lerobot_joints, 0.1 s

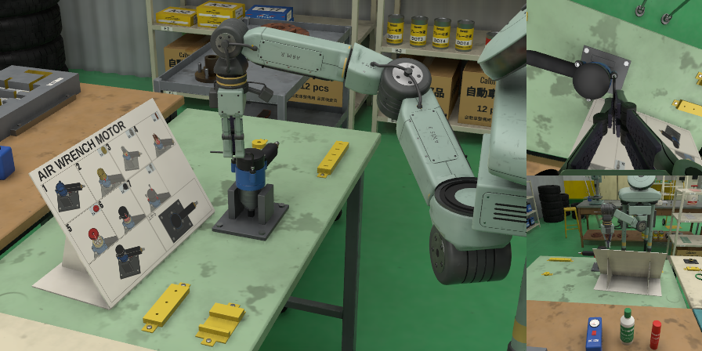R joints 66 119 -91 69 -62 100 171, 737 -277 197, 0 0 -100, -23 97 0, 3. Torso joints 574. Base. Camera 225 1184 905, 26 -86 -45, -96 -29 -1
{"j1.pos": 66.4, "j2.pos": 119.1, "j3.pos": -90.7, "j4.pos": 68.7, "j5.pos": -62.2, "j6.pos": 99.7, "j7.pos": 171.4, "grip.pos": 2, "t1.pos": 573.5, "forward.pos": 0.0, "left.pos": 0.0, "turn_left.pos": 0.0}

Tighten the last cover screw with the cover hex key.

{"j1.pos": 66.0, "j2.pos": 119.1, "j3.pos": -90.5, "j4.pos": 68.4, "j5.pos": -62.4, "j6.pos": 100.5, "j7.pos": 168.6, "grip.pos": 0, "t1.pos": 573.5, "forward.pos": 0.0, "left.pos": 0.0, "turn_left.pos": 0.0}
